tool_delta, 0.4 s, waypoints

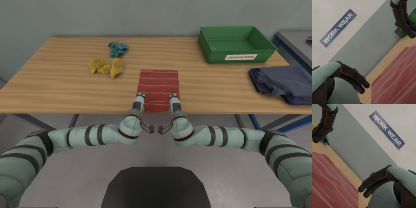R 75 478 323, -2 79 62, -3 -62 79, 30, tips 13 18 104, 18 61 105, 3 61 105. L -64 479 328, 6 79 61, -7 61 -79, 30, tips 13 -19 104, 18 -61 105, 3 -61 105. Base. Head 0 48. Camera 534, 0 84 55, 100 0 0

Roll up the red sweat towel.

R500474514478500500501t500500500m500500500 L502526514522500500501t500501500m500501499 B500500500 E500500
